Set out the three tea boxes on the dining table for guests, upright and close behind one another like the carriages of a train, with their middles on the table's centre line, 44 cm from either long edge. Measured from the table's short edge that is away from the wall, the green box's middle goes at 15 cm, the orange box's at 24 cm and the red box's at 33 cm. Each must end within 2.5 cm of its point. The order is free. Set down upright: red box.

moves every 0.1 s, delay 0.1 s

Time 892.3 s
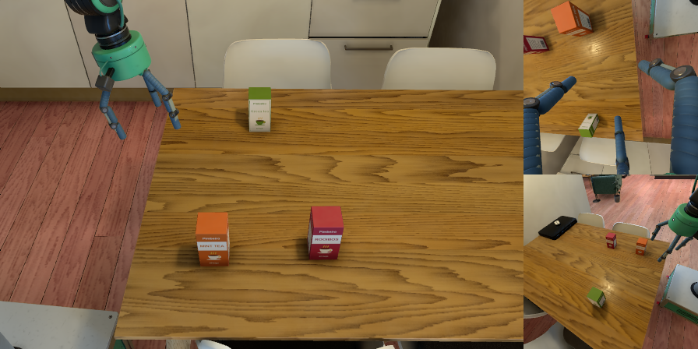C545 R442661451522597494416516449128e363490405

hold
R503500499501502500500
R507501497501505500500
R513502494503508500500
R518503492504512500500
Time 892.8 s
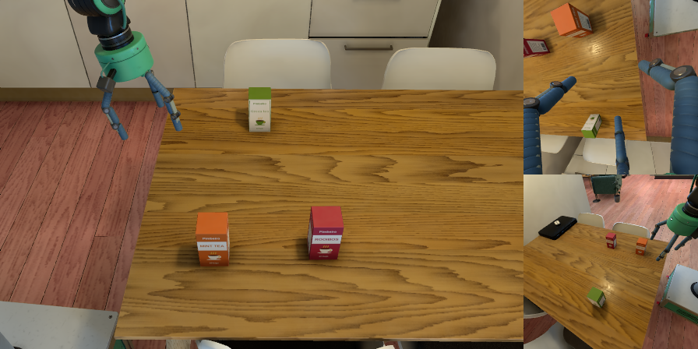C545 R444661450522597494413516453128e364490405

R520503491505515499500
R520504492506516499500
R519503492507517499500
R519503491507518499500
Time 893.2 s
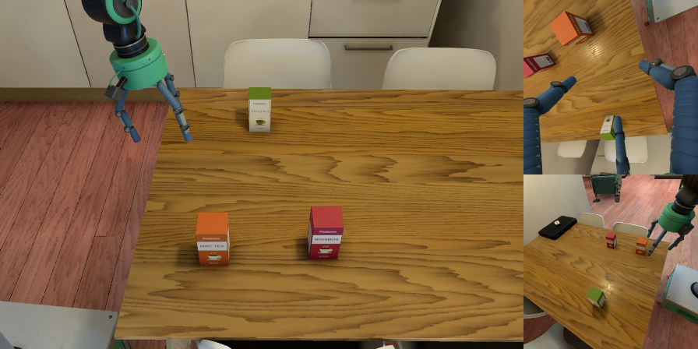C545 R452663447521598498406520474128e368491404

R518503492506517499500
R517503493506517500500
R517503493507517500500
R516503493507517499500
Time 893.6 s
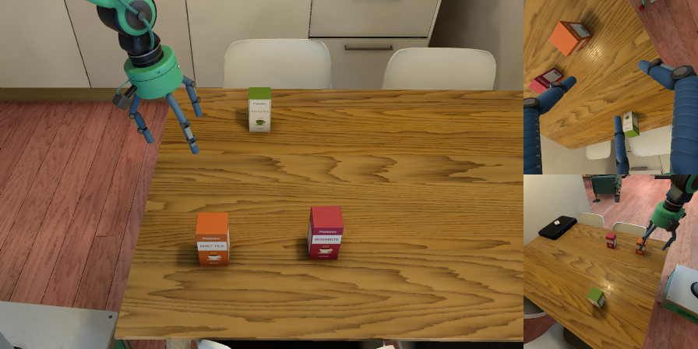C545 R460664443521598502402521504128e374493402

R515503493507517499500
R515502494506518499500
R516502494506518499500
R515502494507518499500
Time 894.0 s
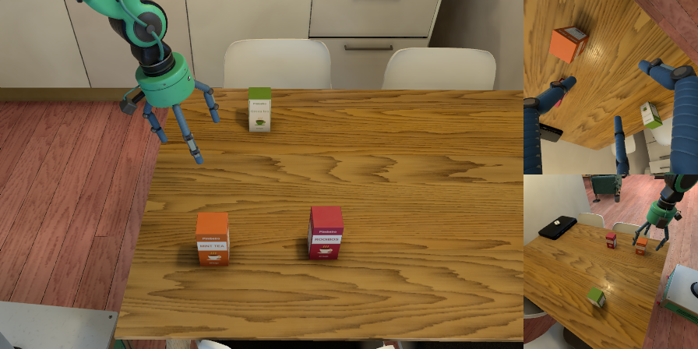C545 R466665441523597505406521527128e376494401

R515502494507517499500
R514502494507517499500
R514502494507517500500
R514502494507518500500
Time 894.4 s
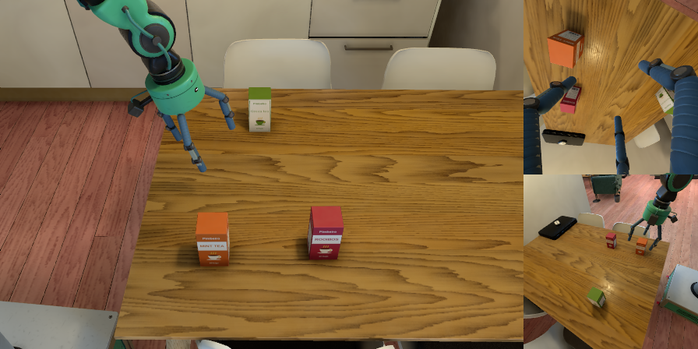C545 R473667438525596509418516554128e380496399

R515502494507518499500
R514502494507517499500
R514503494507517499500
R514503494507518500500
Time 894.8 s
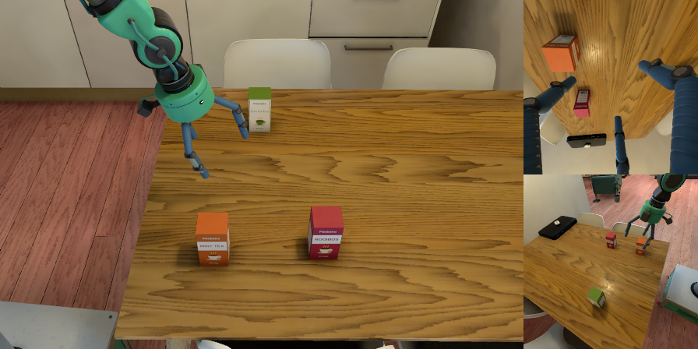C545 R478667436528595512432511572128e382497398

R513503494507518500500
R514501494507517499500
R513501494507517499500
R514501494507517499500
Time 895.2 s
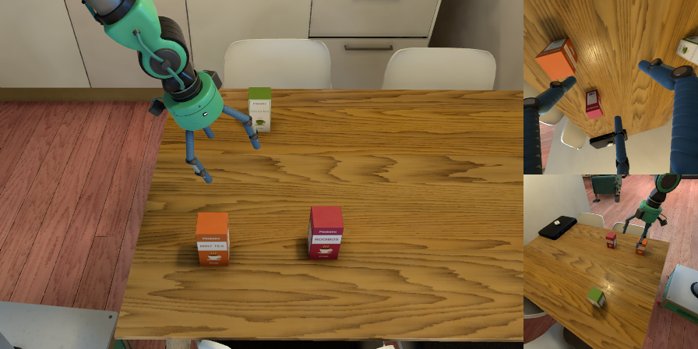C545 R483669434532594514453503588128e385499396

R514502494507517499500
R514502495508518500500
R514503494508518500500
R514503494507517499500
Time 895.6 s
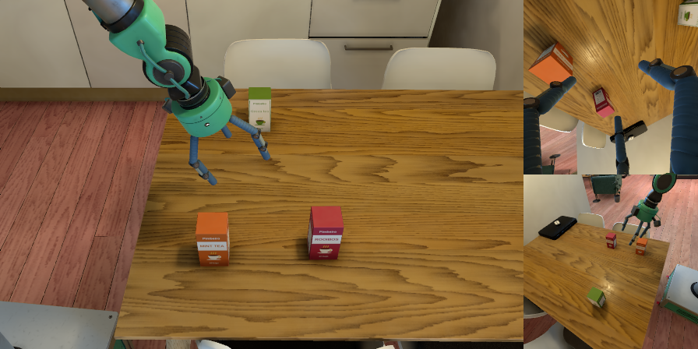C545 R489669431535592516477492597128e388500395

R513503494507517499500
R514501494508517499500
R514502493508517499500
R515502494507517499500
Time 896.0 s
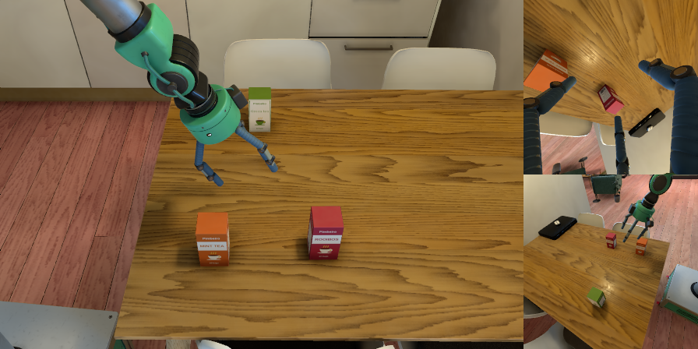C545 R495671429540590516501482598128e391502395

R514503494507517500500
R515503494508518500500
R514502493508518499500
R514502494507517499500
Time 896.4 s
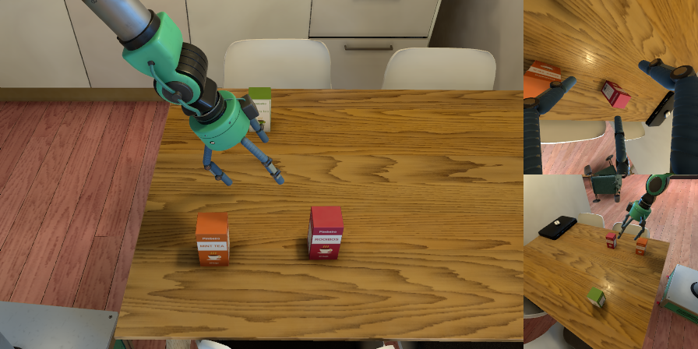C545 R501672426544588515526471592128e395504394

R515503493507517499500
R516502493508517499500
R515503493508517499500
R515503493508517498500
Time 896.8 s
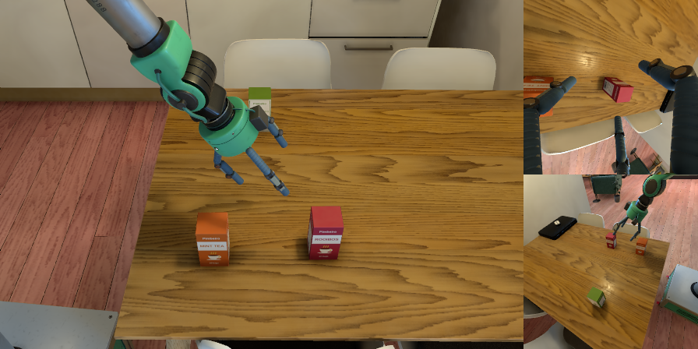C545 R507673424548586514547461579128e399505394

R516503493508517498500
R516503492508516499500
R518502492508516498500
R518503492508517498500
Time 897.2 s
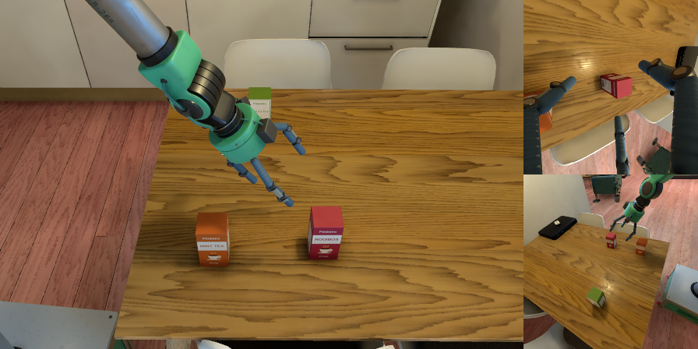C545 R514674420553584511563452561128e402509394

R517503493508517498500
R519503492508516498500
R519504491508516498500
R521503491507516498500
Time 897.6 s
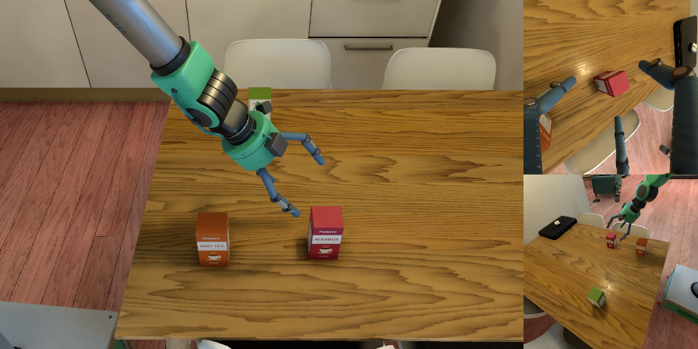C545 R522676417557582508574445538128e405512394

R522505491507516498500
R523506490508516497500
R522504490507514497500
R522505491506512497500
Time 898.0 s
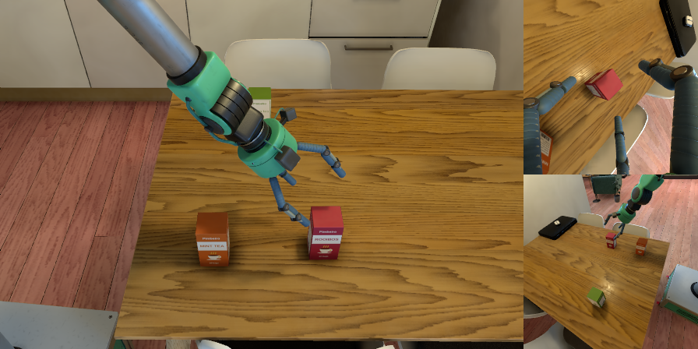C545 R531678413561579504578439514128e410517394

R518507493504509498500
R512505495503507498500
R507503498
R503501499
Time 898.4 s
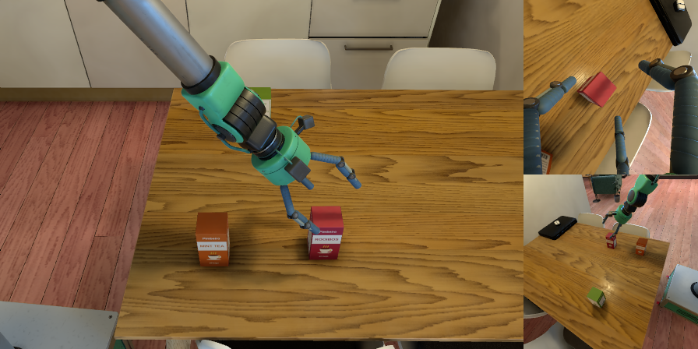C545 R538681410563578501578437501128e415521394

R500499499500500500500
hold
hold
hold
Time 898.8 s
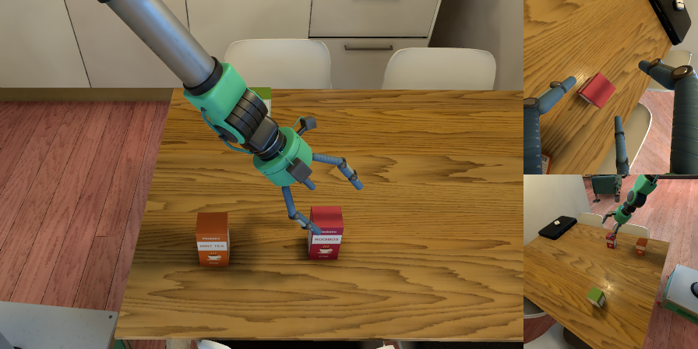C545 R538681410563578500578437500128e415522394

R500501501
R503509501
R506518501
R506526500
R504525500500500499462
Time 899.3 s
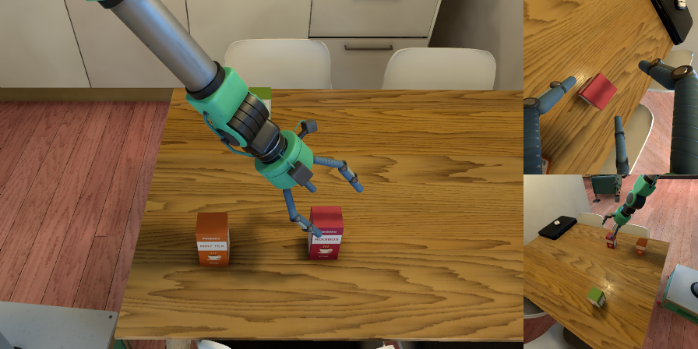C545 R539684410563578500578437500128e417525394

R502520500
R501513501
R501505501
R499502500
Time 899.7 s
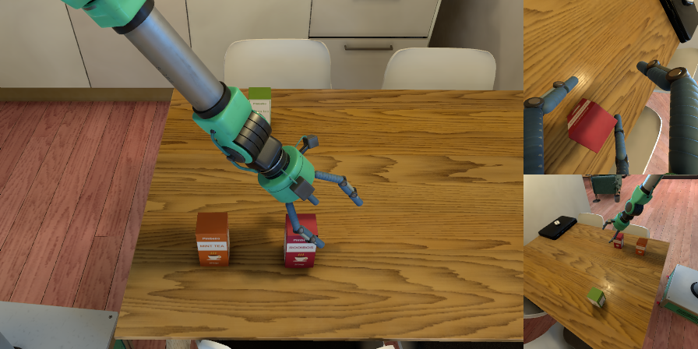C545 R541693411563578500578437501101e420533395

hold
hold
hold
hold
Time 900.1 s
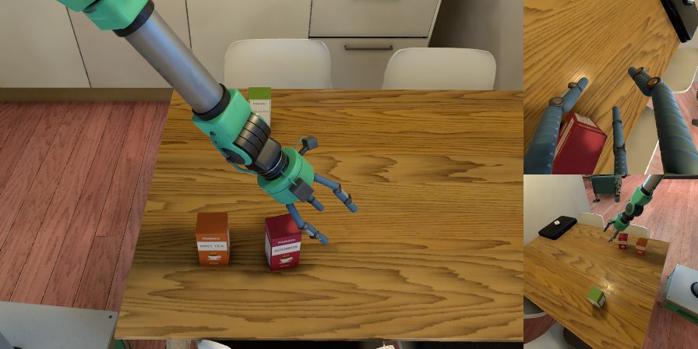C545 R540694411563577500577437500090e419534394

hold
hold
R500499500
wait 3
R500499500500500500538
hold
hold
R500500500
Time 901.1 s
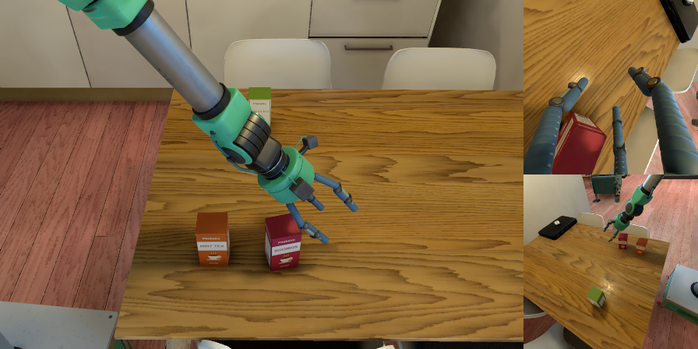C545 R540693411563577500577437500090e419533394

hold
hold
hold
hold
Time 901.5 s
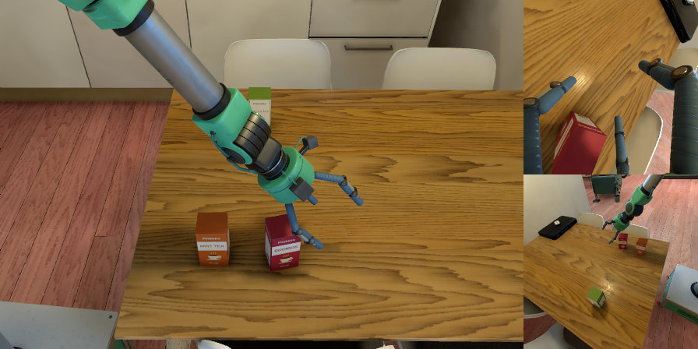C545 R541693411563577500577437500128e419533394

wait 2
R494500499500499500500
R486500497500497500500
R476499494500494500500
R471499493500492500500
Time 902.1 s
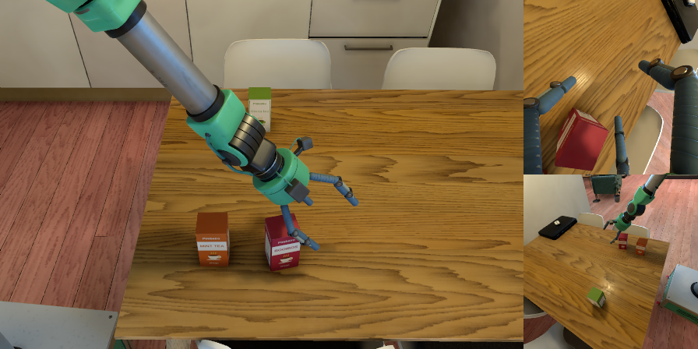C545 R535693410563577503577437504128e413534392

R472500493500492501500
R478500495500494501500
R482500496500494500500
R481500495500494500500
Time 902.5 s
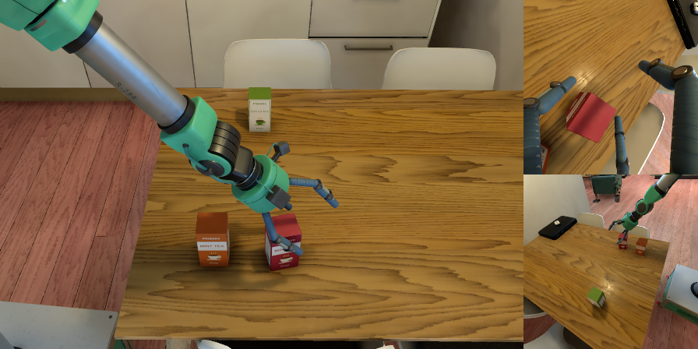C545 R527693408562578508577437511128e401538388

R477500493500494500500
R474501493500494500462
R478501496501495500500
R487501498501497500500e555439507
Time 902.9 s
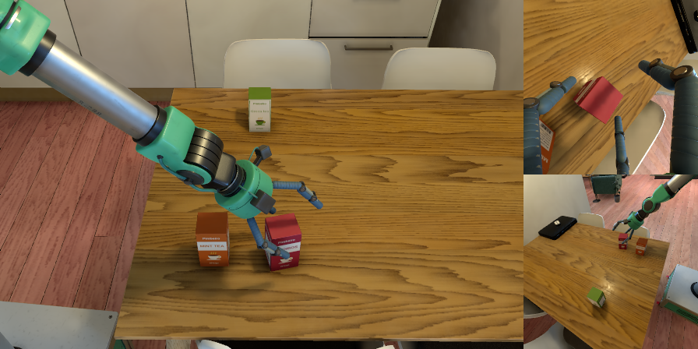C545 R518693405562578512576437517128e382548383

R494501499501498500500e557444508
Re544456505
hold
hold
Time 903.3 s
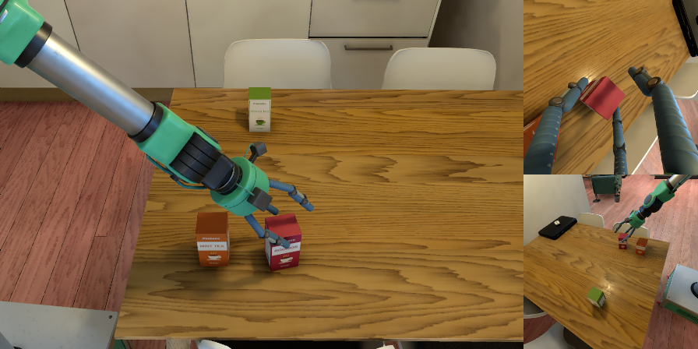C545 R516693407560579516577438518090e382543382

hold
hold
hold
hold
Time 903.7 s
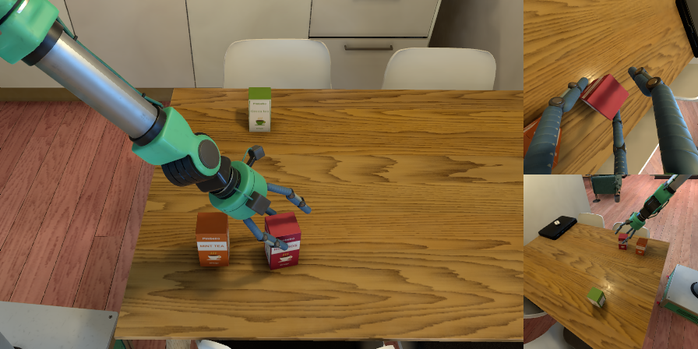C545 R516694407560578517576437518090e389539383

hold
hold
hold
hold
